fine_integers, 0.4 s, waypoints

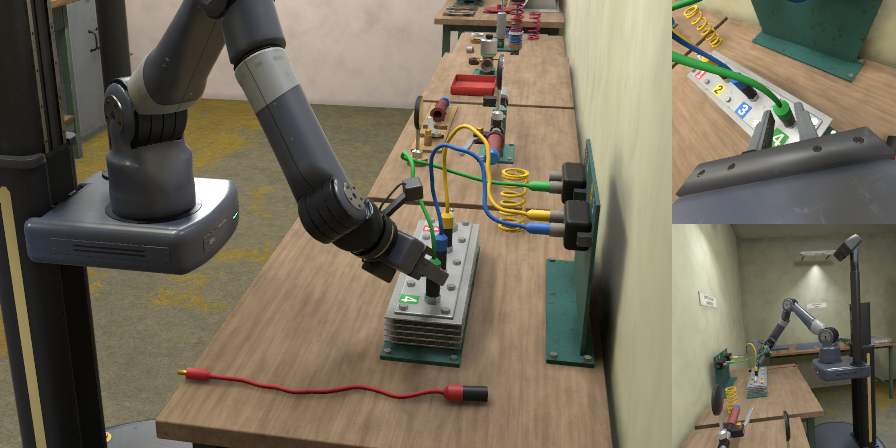R 555 -167 112, 52 60 -61, 76 -65 0, 31. Base. Camera 673 -1360 659, -20 91 -37, 98 21 0
55484,-16701,11236,-22974,-10646,-11314,3106,0,0,0

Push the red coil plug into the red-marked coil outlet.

55210,-17115,11339,-22934,-10637,-11323,3106,-13,0,0
